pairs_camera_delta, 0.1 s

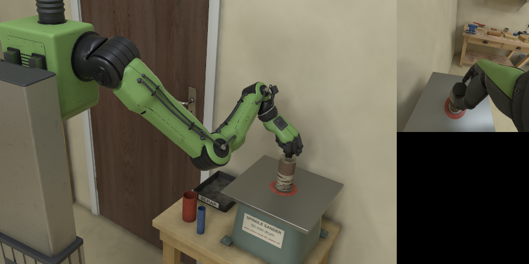R 299 54 1363, 21 69 70, 65 43 -62, 34, tips 15 13 124, 16 80 125, 6 44 74, -10 40 66. Base. Camera 1057, 4 -89 -46

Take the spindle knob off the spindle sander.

position x=+0 y=+0 z=+0 rotation rx=-0.1 ry=+0.0 rz=+0.0 grip=-2 thumb thumb_x=+0 thumb_y=+2 thumb_z=+0 index index_x=-1 index_y=-3 index_z=+0 middle middle_x=+0 middle_y=+0 middle_z=+0 ring ring_x=+0 ring_y=+0 ring_z=+0 | base forward=+0 left=+0 turn_left=+0.0
